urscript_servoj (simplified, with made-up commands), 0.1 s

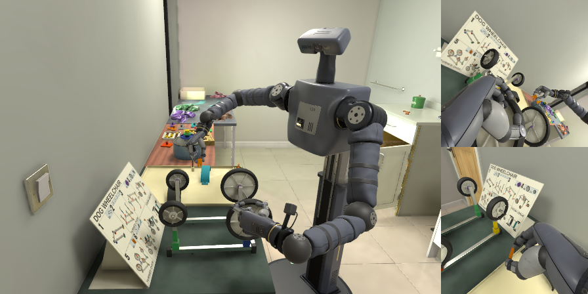R joints 37 78 -52 115 84 -34 35, 488 -264 1012, -4 53 -85, 100 9 1, 8, tips 15 31 124, 16 63 125, 7 45 63, -10 43 56, -22 42 51. L joints 20 24 4 76 111 -89 9, 501 196 1044, -45 -89 1, -89 45 1, 19, tips 17 -23 106, 17 -70 108, 6 -44 75, -10 -41 66, -22 -39 60. Torso joints 779. Base. Camera 939 869 1523, -41 -84 -35, -90 44 1
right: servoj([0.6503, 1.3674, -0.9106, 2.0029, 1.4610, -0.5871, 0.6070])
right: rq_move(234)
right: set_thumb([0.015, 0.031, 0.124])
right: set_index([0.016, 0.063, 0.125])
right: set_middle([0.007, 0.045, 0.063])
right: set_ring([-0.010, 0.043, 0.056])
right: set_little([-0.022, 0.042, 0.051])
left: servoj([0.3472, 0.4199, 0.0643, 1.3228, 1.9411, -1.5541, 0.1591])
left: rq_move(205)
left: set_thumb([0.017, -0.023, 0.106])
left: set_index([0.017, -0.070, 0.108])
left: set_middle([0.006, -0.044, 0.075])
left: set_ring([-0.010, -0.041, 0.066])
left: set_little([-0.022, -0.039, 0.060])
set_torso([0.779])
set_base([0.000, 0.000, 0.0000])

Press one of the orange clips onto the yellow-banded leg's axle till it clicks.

right: servoj([0.7167, 1.2579, -0.8835, 2.0114, 1.1579, -0.7172, 0.9947])
right: rq_move(255)
right: set_thumb([0.018, 0.051, 0.117])
right: set_index([0.019, 0.044, 0.119])
right: set_little([-0.021, 0.042, 0.051])
left: servoj([0.3478, 0.4199, 0.0643, 1.3214, 1.9413, -1.5546, 0.1587])
left: rq_move(204)
left: set_thumb([0.017, -0.024, 0.106])
left: set_index([0.017, -0.071, 0.108])
set_base([0.000, 0.000, -0.0004])
